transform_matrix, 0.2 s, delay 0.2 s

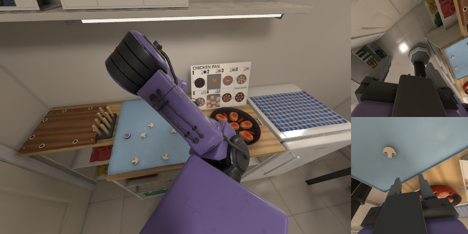R 305 -455 87, -26 -3 -97, 29 -96 -5, 47. L 493 320 405, 0 0 -100, 0 -100 0, 94. Base. Head -54 49. Camera 97 -63 611, 38 -54 -75, -81 -58 0
right matrix: 0.921 0.292 -0.257 0.305 0.295 -0.955 -0.028 -0.455 -0.253 -0.050 -0.966 0.087; gripper: 0.047
left matrix: 1.000 0.000 0.000 0.493 0.000 -1.000 0.000 0.320 0.000 0.000 -1.000 0.405; gripper: 0.094
base: 0.000 0.000 0.000
head: -0.948 0.849

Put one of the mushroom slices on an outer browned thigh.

right matrix: 0.904 0.303 -0.302 0.304 0.307 -0.951 -0.033 -0.357 -0.297 -0.063 -0.953 0.088
left matrix: 1.000 0.000 0.001 0.492 0.000 -1.000 0.000 0.319 0.001 0.000 -1.000 0.405
